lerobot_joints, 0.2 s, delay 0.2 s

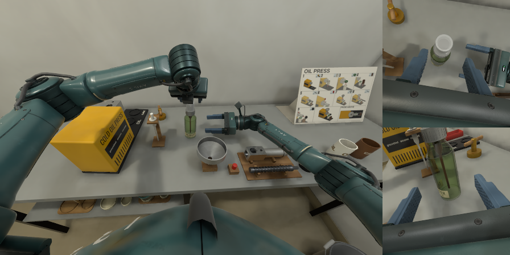R joints 53 30 -60 62 -40 57 -91, 576 -52 91, 11 98 -18, 99 -12 0, 88. L joints 91 21 -78 104 -126 93 76, 536 31 243, 64 -2 -77, -3 -100 0, 58. Torso joints 376. Base. Head 3 43. Camera 112 4 490, 73 4 -68, 6 -100 0
{"right_j1.pos": 53.3, "right_j2.pos": 30.0, "right_j3.pos": -60.1, "right_j4.pos": 62.3, "right_j5.pos": -39.9, "right_j6.pos": 57.0, "right_j7.pos": -91.2, "right_grip.pos": 80, "left_j1.pos": 90.8, "left_j2.pos": 21.3, "left_j3.pos": -77.9, "left_j4.pos": 103.5, "left_j5.pos": -125.7, "left_j6.pos": 93.3, "left_j7.pos": 75.6, "left_grip.pos": 53, "t1.pos": 376.3, "forward.pos": 0.0, "left.pos": 0.0, "turn_left.pos": 0.0, "pan.pos": 3.2, "tilt.pos": 42.7}

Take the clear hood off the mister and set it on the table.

{"right_j1.pos": 52.9, "right_j2.pos": 22.4, "right_j3.pos": -61.3, "right_j4.pos": 57.9, "right_j5.pos": -41.8, "right_j6.pos": 53.3, "right_j7.pos": -92.6, "right_grip.pos": 80, "left_j1.pos": 87.7, "left_j2.pos": 21.6, "left_j3.pos": -80.1, "left_j4.pos": 99.8, "left_j5.pos": -129.1, "left_j6.pos": 88.5, "left_j7.pos": 73.7, "left_grip.pos": 53, "t1.pos": 376.3, "forward.pos": 0.0, "left.pos": 0.0, "turn_left.pos": 0.0, "pan.pos": 3.2, "tilt.pos": 42.7}
